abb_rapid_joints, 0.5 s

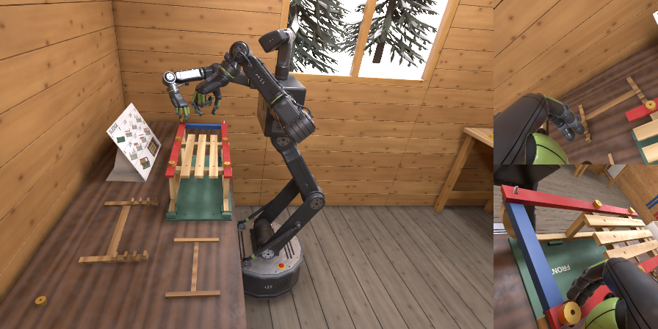R joints 92 38 -99 64 131 -92 -103, 502 -215 221, 0 1 -100, -60 80 1, 31, tips 14 24 124, 24 70 125, 7 70 125, -10 40 66, -21 39 60. L joints 156 82 -109 114 92 -100 38, 364 401 481, 1 1 -100, -99 -17 -1, 33, tips 16 -23 124, 24 -71 126, 7 -71 125, -10 -40 66, -21 -39 60. Torso joints 457. Base. Camera 355 1404 831, -13 -87 -48, -99 10 7
T_ROB_R: MoveAbsJ [92.4,37.8,-98.5,63.5,131.4,-92.4,-103.0], vmax, fine, tool0;
T_ROB_R: g_MoveTo 31.3;
T_ROB_R: Set_thumb [14.4,23.6,124.2];
T_ROB_R: Set_index [23.6,69.6,124.9];
T_ROB_R: Set_middle [6.6,70.1,125.0];
T_ROB_R: Set_ring [-9.8,39.8,66.4];
T_ROB_R: Set_little [-21.1,38.8,59.7];
T_ROB_L: MoveAbsJ [155.6,82.1,-108.8,113.7,92.0,-100.2,38.1], vmax, fine, tool0;
T_ROB_L: g_MoveTo 32.6;
T_ROB_L: Set_thumb [15.6,-23.2,124.1];
T_ROB_L: Set_index [23.8,-71.0,125.5];
T_ROB_L: Set_middle [6.5,-70.5,125.1];
T_ROB_L: Set_ring [-9.9,-40.4,65.7];
T_ROB_L: Set_little [-21.5,-38.6,59.7];
Set_torso [456.7];
Set_base [0.0,0.0,0.0];

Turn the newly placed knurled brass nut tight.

T_ROB_R: MoveAbsJ [93.7,22.8,-102.8,51.5,119.2,-115.2,-147.0], vmax, fine, tool0;
T_ROB_R: g_MoveTo 21.8;
T_ROB_R: Set_thumb [15.0,25.8,124.2];
T_ROB_R: Set_index [23.6,64.1,125.0];
T_ROB_R: Set_middle [6.6,61.5,125.1];
T_ROB_R: Set_ring [-9.8,39.8,66.3];
T_ROB_R: Set_little [-20.9,38.7,59.7];
T_ROB_L: MoveAbsJ [155.8,81.9,-108.7,113.6,92.2,-100.4,38.3], vmax, fine, tool0;
T_ROB_L: g_MoveTo 32.7;
T_ROB_L: Set_thumb [16.0,-23.4,124.9];
T_ROB_L: Set_index [23.8,-70.9,125.5];
T_ROB_L: Set_middle [6.2,-71.1,125.8];
T_ROB_L: Set_ring [-9.9,-40.6,65.0];
T_ROB_L: Set_little [-21.0,-39.1,59.3];
Set_torso [454.7];
Set_base [0.0,0.1,0.0];
